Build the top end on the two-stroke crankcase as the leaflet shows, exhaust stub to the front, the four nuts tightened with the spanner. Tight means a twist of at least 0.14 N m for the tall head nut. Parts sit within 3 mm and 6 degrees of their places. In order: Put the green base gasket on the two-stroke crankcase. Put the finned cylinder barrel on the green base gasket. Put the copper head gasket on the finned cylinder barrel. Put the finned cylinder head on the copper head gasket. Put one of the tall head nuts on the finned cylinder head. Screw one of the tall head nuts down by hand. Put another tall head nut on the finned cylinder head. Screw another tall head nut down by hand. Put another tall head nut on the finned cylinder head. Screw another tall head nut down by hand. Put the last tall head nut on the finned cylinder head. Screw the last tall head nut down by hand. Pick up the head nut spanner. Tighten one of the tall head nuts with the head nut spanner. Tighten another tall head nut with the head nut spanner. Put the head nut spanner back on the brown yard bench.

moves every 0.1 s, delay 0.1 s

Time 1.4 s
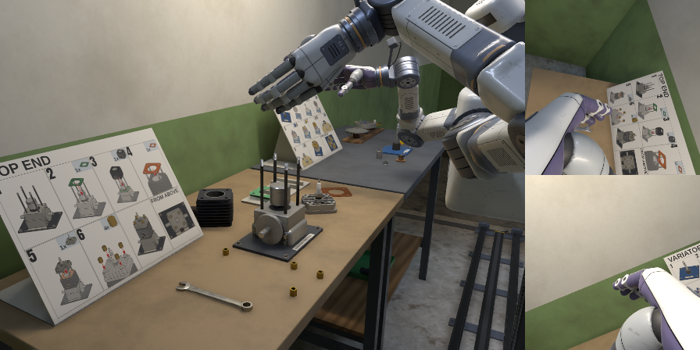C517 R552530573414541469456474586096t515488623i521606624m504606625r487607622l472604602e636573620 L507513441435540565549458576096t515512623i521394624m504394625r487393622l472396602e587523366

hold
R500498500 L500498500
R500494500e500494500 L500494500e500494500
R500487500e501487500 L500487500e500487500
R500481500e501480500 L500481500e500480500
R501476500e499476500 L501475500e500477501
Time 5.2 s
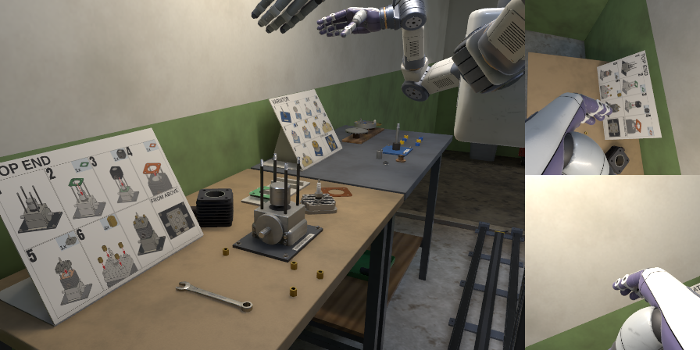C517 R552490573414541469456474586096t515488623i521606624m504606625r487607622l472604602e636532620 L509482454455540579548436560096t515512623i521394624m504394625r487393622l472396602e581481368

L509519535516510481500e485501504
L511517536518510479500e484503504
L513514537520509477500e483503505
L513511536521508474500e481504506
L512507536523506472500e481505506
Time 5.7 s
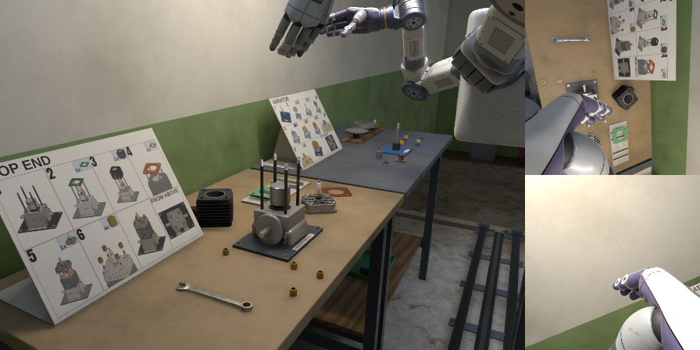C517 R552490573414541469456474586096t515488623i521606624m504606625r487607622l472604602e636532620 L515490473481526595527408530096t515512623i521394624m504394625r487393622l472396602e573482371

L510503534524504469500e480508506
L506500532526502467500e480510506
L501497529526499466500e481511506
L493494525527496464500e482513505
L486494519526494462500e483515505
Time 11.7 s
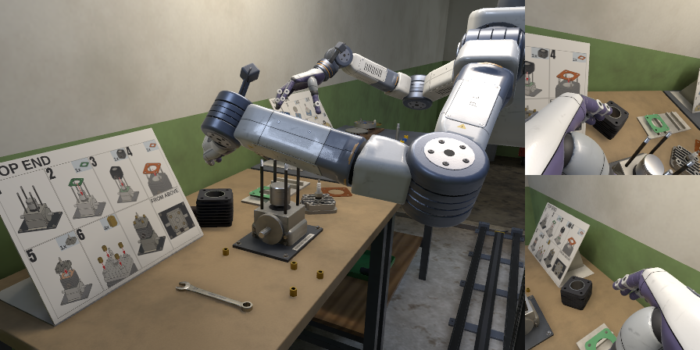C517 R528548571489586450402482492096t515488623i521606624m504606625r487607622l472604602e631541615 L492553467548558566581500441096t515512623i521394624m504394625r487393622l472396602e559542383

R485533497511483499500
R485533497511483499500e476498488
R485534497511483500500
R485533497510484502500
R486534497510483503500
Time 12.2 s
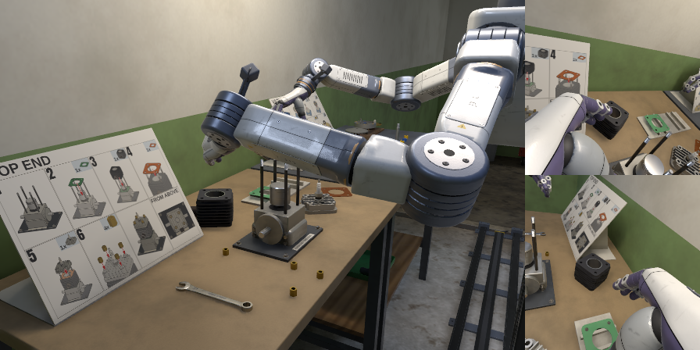C517 R521566570503594465409489461096t515488623i521606624m504606625r487607622l472604602e618541608 L492553467548558566581500441096t515512623i521394624m504394625r487393622l472396602e559542383

R486533497510483504500
R487534497510483504500
R486534496510483505500
R486534496510483505500
R487533497510483505500
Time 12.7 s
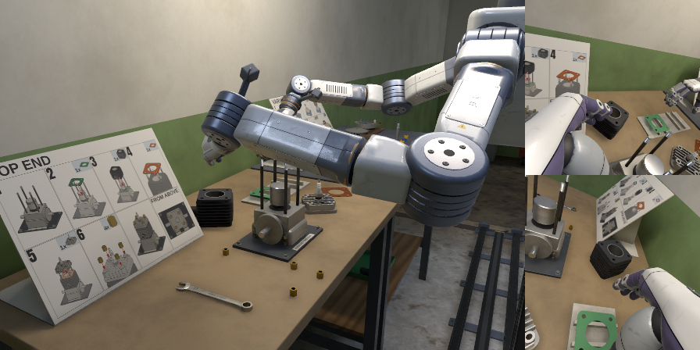C517 R514583569505598483425492434096t515488623i521606624m504606625r487607622l472604602e607543599 L492553467548558566581500441096t515512623i521394624m504394625r487393622l472396602e559542383

R488531498509484504500
R488530497509485504500
R489525497507487504500
R492520498506490503500
R496511499504494502500
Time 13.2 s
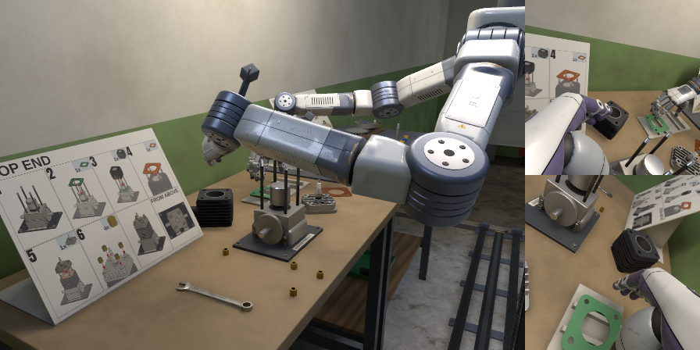C517 R508598568501600497445498416096t515488623i521606624m504606625r487607622l472604602e598542588 L492553467548557566581500441096t515512623i521394624m504394625r487393622l472396602e559542383

hold
hold
R500500501
hold
hold
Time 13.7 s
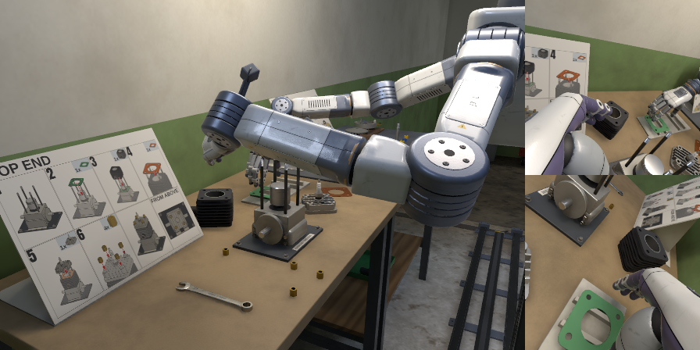C517 R507600568500600500448500414096t515488623i521606624m504606625r487607622l472604602e597542587 L492553467548557566581500441096t515512623i521394624m504394625r487393622l472396602e559542383

R499511498
R500522497
R500527496500500499500
R500521498
R500512499
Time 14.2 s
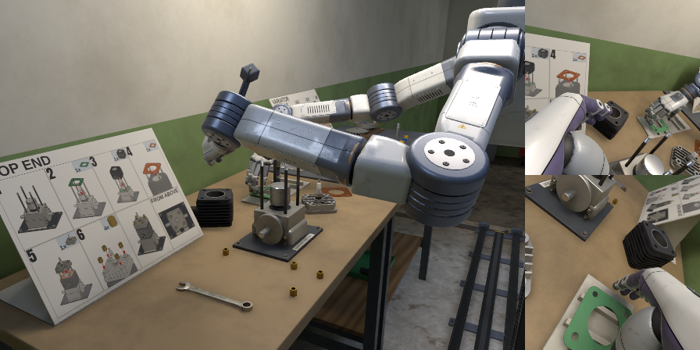C517 R507607567500600500448500414096t515488623i521606624m504606625r487607622l472604602e595544582 L492553467548557566581500441096t515512623i521394624m504394625r487393622l472396602e559542383

R500505500
hold
hold
hold
Rt500511501i500489501m500488500r500488500l500491504
hold
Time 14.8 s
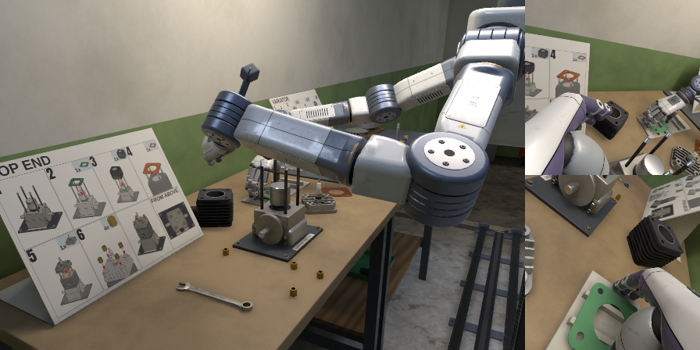C517 R507609567500600500448500414096t515488623i521605624m504606625r487606622l472604602e595545582 L492553467548557566581500441096t515512623i521394624m504394625r487393622l472396602e559542383

Rt500513501i500487500m500488500r500489500
Rt500503501i500501500m500502500r500501500l500498501
Rt500509502i500499501m500502500r500499500
Rt500515503i500496502m500501500
Rt500515502i500492502m500496500r500498500
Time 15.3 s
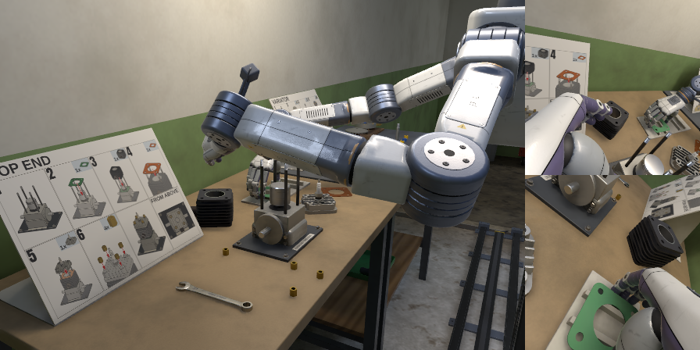C517 R507609567500600500448500414087t516496625i521598625m504599625r487598621l472595606e595545582 L492553467548557566581500441096t515512623i521394624m504394625r487393622l472396602e559542383

Rt499514501i500491501m500495500r500497500l500499501
hold
hold
Rr500497501
R500498500
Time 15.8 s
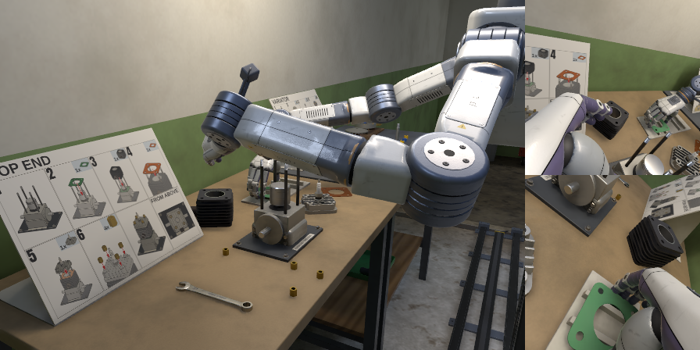C517 R507609567500600500448500414085t515497625i521597625m504598625r487597621l472595607e595545582 L492553467548557566581500441096t515512623i521394624m504394625r487393622l472396602e559542383

R500487500
R500474500e505492515
R500460500
R500452500
R500451500499500500500
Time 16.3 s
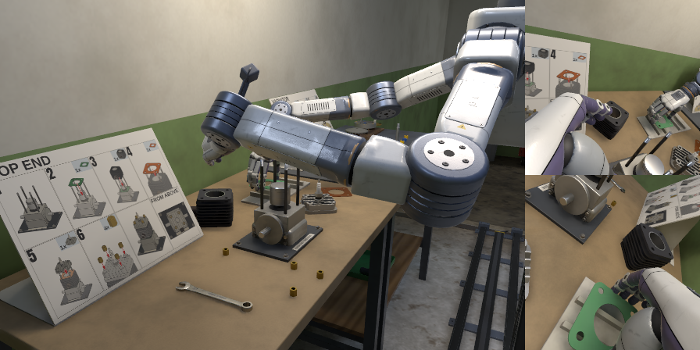C517 R507598567500600501448501414085t515497625i521597625m504598625r487597622l472594607e597541588 L492553467548557566581500441096t515512623i521394624m504394625r487393622l472396602e559542383

R500457500
R500467500
R500475500
R500486500
hold
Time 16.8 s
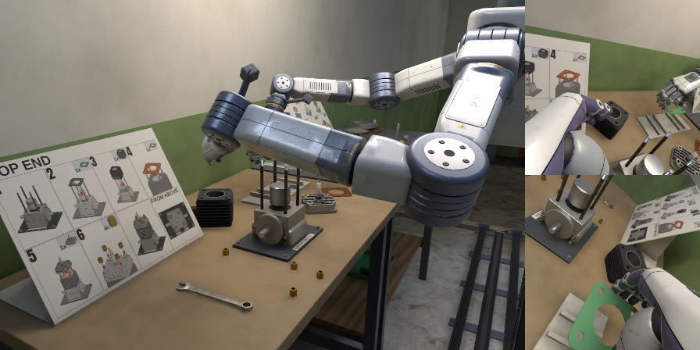C517 R507580567500600500448500414085t515497625i521597625m504598625r487597622l472594607e597535592 L492553467548557566581500441096t515512623i521394624m504394625r487393622l472396602e559542383

hold
Rr501498500
hold
B500503505
B500512518
B500524536
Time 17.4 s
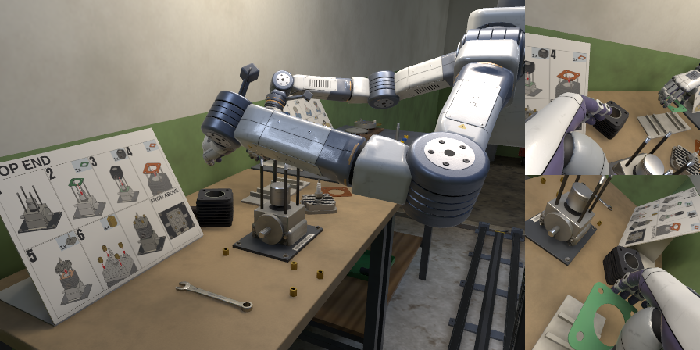C517 R506580566500600500449500414085t515497625i521597625m504598625r488597622l472594607e594535590 L492553466548558566581500442096t515512623i521394624m504394625r487393622l472396602e560542380

B501535552
B502541561
B503542562
B505536554
B505526540
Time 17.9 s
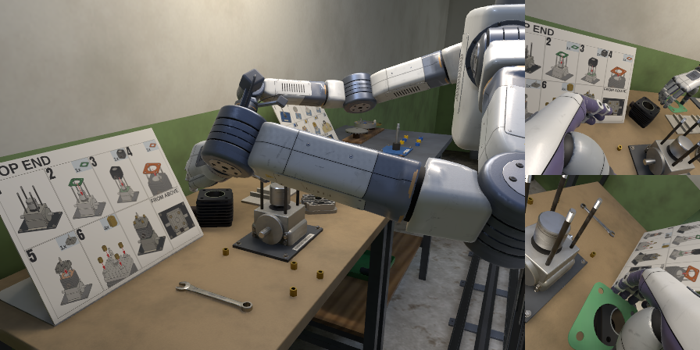C517 R483580519501600500467500406085t515497625i521597625m504598625r488597622l472594607e564535560 L489554418534557575591500459096t515512623i521394624m504394625r487393622l472396602e573542348

B503513520
hold
hold
hold
hold
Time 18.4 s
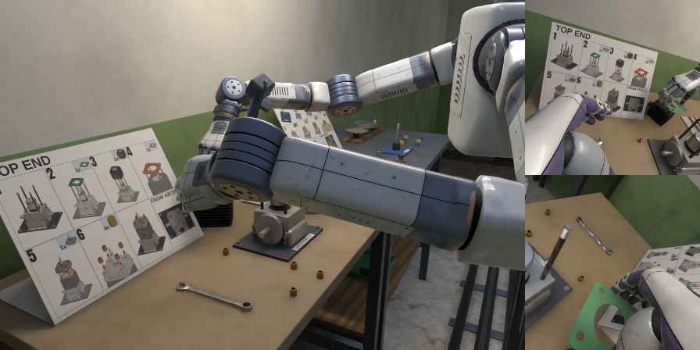C517 R478580508500600500472500404085t515497625i521597625m504598625r488597622l472594607e559535555 L489553408530558576593500463096t515512623i521394624m504394625r487393622l472396602e576542343

hold
hold
hold
hold
hold
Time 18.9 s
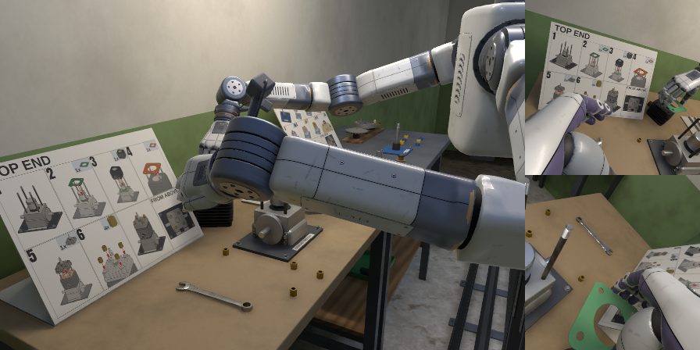C517 R478580508500600500472500404085t515497625i521597625m504598625r488597622l472594607e559535555 L489553407530557576593500463096t515512623i521394624m504394625r487393622l472396602e576542343

hold
R503491498500501500500
R508480497500503500500
R513467496500504500500
R516460495500505500500
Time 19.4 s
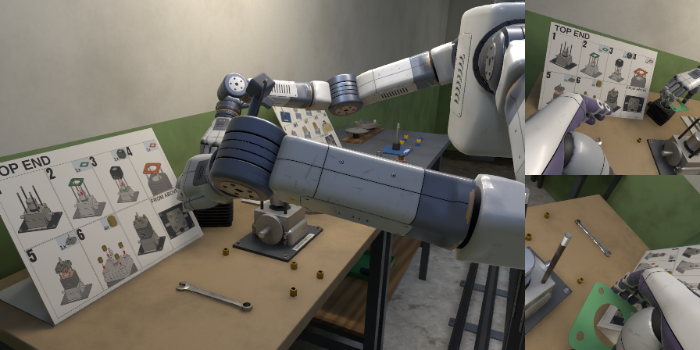C517 R480574507500600500469500405085t515497625i521597625m504598625r488597622l472594607e561534559 L489553407530557576593500463096t515512623i521394624m504394625r487393622l472396602e576542343

R519454494500506500500
R523455492500506500500
R532463488500506499500e510491522
R541475486500507499500
R546488484500507499500
